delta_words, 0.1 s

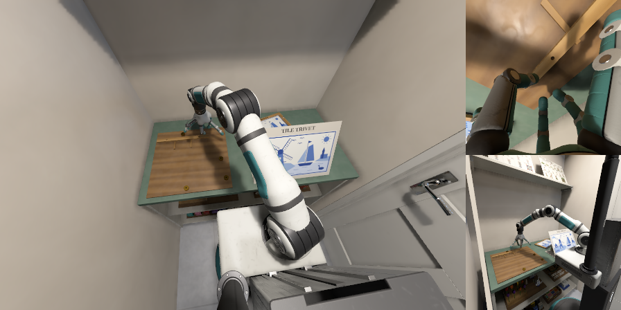R -170 706 666, 1 100 6, 10 -6 99, 36, tips 0 -26 146, 113 -37 129, 15 21 146, -16 21 146, -112 -36 129. Base. Head -8 56. Camera 778, 0 83 56, 100 0 0

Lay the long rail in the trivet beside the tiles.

R left 63 near 14 ccw 6 open 1i500501500m500500500r500501500l500500500 B500500500 E500500
